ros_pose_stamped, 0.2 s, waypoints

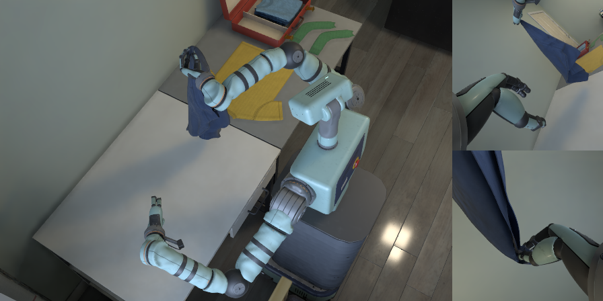R 535 26 812, 51 -81 31, 86 45 -23, 0, tips 14 36 104, 18 45 106, 2 40 103. L 416 460 507, 37 -43 -82, -53 63 -57, 55, tips 13 -6 105, 18 -73 106, 3 -73 105. Base. Camera -186 842 1955, 31 -41 -86, -85 -53 -6
right_pose: {position: {x: 0.5355, y: 0.0260, z: 0.8122}, orientation: {x: 0.219, y: 0.547, z: -0.475, w: 0.653}}
right_gripper: {position: 0.0000}
right_thumb: {thumb_x: 0.0137, thumb_y: 0.0358, thumb_z: 0.1042}
right_index: {index_x: 0.0184, index_y: 0.0452, index_z: 0.1064}
right_middle: {middle_x: 0.0019, middle_y: 0.0403, middle_z: 0.1034}
left_pose: {position: {x: 0.4160, y: 0.4603, z: 0.5071}, orientation: {x: -0.328, y: 0.896, z: -0.280, w: 0.107}}
left_gripper: {position: 0.0550}
left_thumb: {thumb_x: 0.0127, thumb_y: -0.0056, thumb_z: 0.1047}
left_index: {index_x: 0.0178, index_y: -0.0732, index_z: 0.1055}
left_middle: {middle_x: 0.0033, middle_y: -0.0731, middle_z: 0.1053}
base: {forward: 0.0000, left: 0.0000, turn_left: 0.000}

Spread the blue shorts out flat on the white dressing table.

right_pose: {position: {x: 0.5441, y: 0.0259, z: 0.8128}, orientation: {x: 0.219, y: 0.547, z: -0.476, w: 0.653}}
right_thumb: {thumb_x: 0.0176, thumb_y: 0.0671, thumb_z: 0.0857}
right_index: {index_x: 0.0151, index_y: 0.0193, index_z: 0.0926}
right_middle: {middle_x: 0.0037, middle_y: 0.0337, middle_z: 0.0997}
left_pose: {position: {x: 0.4282, y: 0.4408, z: 0.5061}, orientation: {x: -0.331, y: 0.897, z: -0.266, w: 0.125}}
left_gripper: {position: 0.0601}
left_thumb: {thumb_x: 0.0128, thumb_y: -0.0027, thumb_z: 0.1047}
left_index: {index_x: 0.0177, index_y: -0.0750, index_z: 0.1055}
left_middle: {middle_x: 0.0033, middle_y: -0.0759, middle_z: 0.1053}
base: {forward: 0.0002, left: 0.0001, turn_left: 0.000}
